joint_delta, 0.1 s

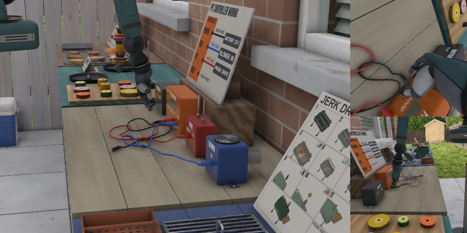R joints 15 58 110 -6 -87, 508 -156 53, 5 -64 -77, 43 71 -56, 12, tips 17 28 106, 17 66 108, 7 43 74. Torso joints 788. Base. Camera -503 -1612 514, 58 77 -26, 80 -60 1

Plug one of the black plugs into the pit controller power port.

R504487563381544501t500500501i500500500m500500500 B500500500
